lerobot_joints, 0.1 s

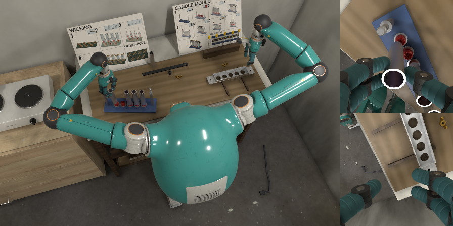R joints 84 111 -49 117 -63 100 -126, 328 -400 1124, 2 1 -100, 94 -34 1, 35, tips 0 -27 146, 12 26 147, -12 25 147. L joints 85 88 -56 118 -74 96 5, 388 305 1046, -1 0 -100, 68 -74 -1, 16, tips 0 17 145, 12 -15 146, -12 -18 146. Torso joints 468. Base. Camera -417 200 2193, 46 -11 -88, -27 -96 -2
{"right_j1.pos": 83.8, "right_j2.pos": 110.7, "right_j3.pos": -49.1, "right_j4.pos": 117.2, "right_j5.pos": -63.3, "right_j6.pos": 100.2, "right_j7.pos": -126.3, "right_grip.pos": 28, "right_thumb_x.pos": 0.0, "right_thumb_y.pos": -26.5, "right_thumb_z.pos": 145.5, "right_index_x.pos": 11.5, "right_index_y.pos": 26.1, "right_index_z.pos": 147.0, "right_middle_x.pos": -11.5, "right_middle_y.pos": 25.1, "right_middle_z.pos": 146.8, "left_j1.pos": 85.3, "left_j2.pos": 88.3, "left_j3.pos": -55.9, "left_j4.pos": 118.0, "left_j5.pos": -74.2, "left_j6.pos": 96.4, "left_j7.pos": 4.7, "left_grip.pos": 13, "left_thumb_x.pos": 0.0, "left_thumb_y.pos": 16.5, "left_thumb_z.pos": 144.7, "left_index_x.pos": 11.5, "left_index_y.pos": -15.1, "left_index_z.pos": 146.0, "left_middle_x.pos": -11.5, "left_middle_y.pos": -17.9, "left_middle_z.pos": 146.4, "t1.pos": 468.2, "forward.pos": 0.0, "left.pos": 0.0, "turn_left.pos": 0.0}

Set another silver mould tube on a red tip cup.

{"right_j1.pos": 83.8, "right_j2.pos": 110.9, "right_j3.pos": -49.1, "right_j4.pos": 117.4, "right_j5.pos": -63.2, "right_j6.pos": 100.2, "right_j7.pos": -126.3, "right_grip.pos": 28, "right_thumb_x.pos": 0.0, "right_thumb_y.pos": -26.6, "right_thumb_z.pos": 145.5, "right_index_x.pos": 11.5, "right_index_y.pos": 25.8, "right_index_z.pos": 147.0, "right_middle_x.pos": -11.5, "right_middle_y.pos": 24.7, "right_middle_z.pos": 146.1, "left_j1.pos": 86.1, "left_j2.pos": 86.1, "left_j3.pos": -58.9, "left_j4.pos": 115.8, "left_j5.pos": -75.8, "left_j6.pos": 95.8, "left_j7.pos": 4.1, "left_grip.pos": 1, "left_thumb_x.pos": 0.0, "left_thumb_y.pos": -0.6, "left_thumb_z.pos": 137.3, "left_index_x.pos": 11.5, "left_index_y.pos": -2.9, "left_index_z.pos": 141.2, "left_middle_x.pos": -11.5, "left_middle_y.pos": -1.9, "left_middle_z.pos": 140.4, "t1.pos": 468.1, "forward.pos": -0.1, "left.pos": -0.2, "turn_left.pos": 0.0}
